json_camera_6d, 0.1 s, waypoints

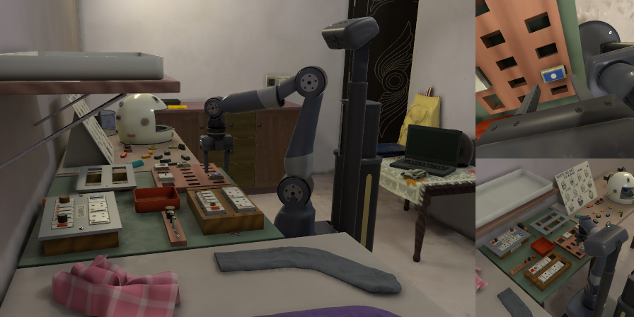R -77 38 1564, -1 97 24, 96 -6 28, 62. Base. Camera 462, 1 -97 -25
{"arm": {"position": [-0.077, 0.038, 1.564], "rotation": [-0.282, -0.231, 0.931, 0.959, -0.055, 0.277], "gripper": 0.062}, "base": [0.000, 0.000, 0.000]}

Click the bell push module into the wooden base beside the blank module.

{"arm": {"position": [-0.080, 0.040, 1.576], "rotation": [-0.268, -0.235, 0.935, 0.963, -0.053, 0.263], "gripper": 0.062}, "base": [0.000, 0.000, 0.000]}
